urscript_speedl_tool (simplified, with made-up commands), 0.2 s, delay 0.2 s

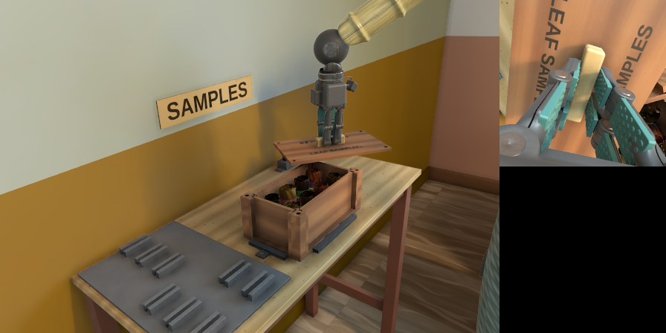R 195 353 989, 0 100 0, 22 0 -98, 18. Camera 507, -2 40 92, 100 6 0

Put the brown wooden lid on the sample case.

speedl(in_tool([-0.128, 0.049, -0.008, -0.01, -0.04, -0.69]), a=5)
rq_move(232)
